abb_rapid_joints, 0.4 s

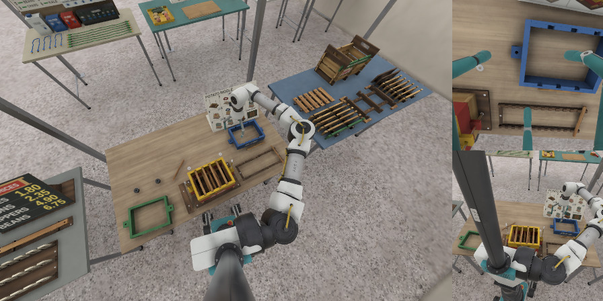R joints 107 40 -109 68 -77 84 -50, 657 -242 172, -1 0 -100, -24 -97 0, 131, tips 0 -72 199, 63 36 199, -63 36 199. Torso joints 309. Base. Camera 97 -24 1053, 42 -11 -90, -26 -97 0
MoveAbsJ [106.7,39.7,-108.9,67.9,-76.9,84.1,-49.9], vmax, fine, tool0;
g_MoveTo 131.5;
Set_thumb [0.0,-72.0,199.4];
Set_index [62.5,36.1,199.2];
Set_middle [-62.6,36.1,199.2];
Set_torso [309.0];
Set_base [0.0,0.0,0.0];

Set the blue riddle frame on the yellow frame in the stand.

MoveAbsJ [101.0,40.7,-110.6,55.2,-76.4,79.8,-57.5], vmax, fine, tool0;
g_MoveTo 131.1;
Set_thumb [0.0,-72.6,199.4];
Set_index [62.2,35.7,199.0];
Set_middle [-62.4,35.8,198.9];
Set_base [-0.1,-0.1,0.0];
